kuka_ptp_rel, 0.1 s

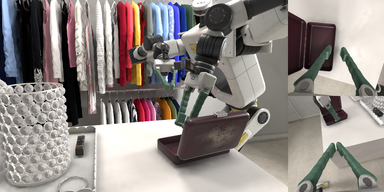R joints 111 -2 -76 105 -52 -23 -83, 430 283 1037, 9 81 -57, 99 -11 1, 4. L joints 27 116 -5 129 -54 -7 -42, 476 547 970, 37 12 -92, 12 -99 -8, 30. Torso joints 379. Camera 731 1118 1193, -21 -95 -22, -98 22 0

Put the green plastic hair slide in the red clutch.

R: PTP_REL {A1 0.23, A2 0.01, A3 0.17, A4 0.11, A5 -0.20, A6 0.04, A7 0.24}
R: GRIP(6.8)
L: PTP_REL {A1 -4.80, A2 2.44, A3 4.33, A4 -0.47, A5 0.41, A6 -1.86, A7 0.11}
L: GRIP(31.0)
SET_torso({t1 -1.7})
